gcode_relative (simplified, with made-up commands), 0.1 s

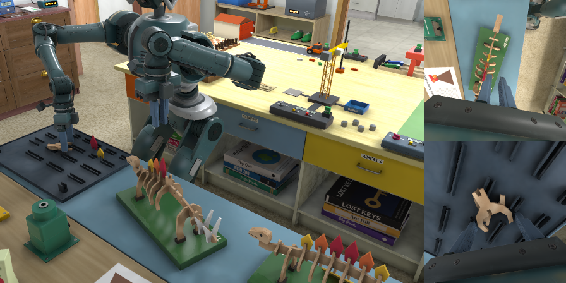R 446 0 28, 10 14 -99, -58 -80 -17, 80. L 370 478 280, 0 0 -100, -100 2 0, 15. Base. Camera 906 1267 745, -59 -64 -49, -75 67 3

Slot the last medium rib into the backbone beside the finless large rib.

T1 G91 G1 X0.0 Y0.0 Z0.0 A0.0 B0.0 C0.0 S39.5
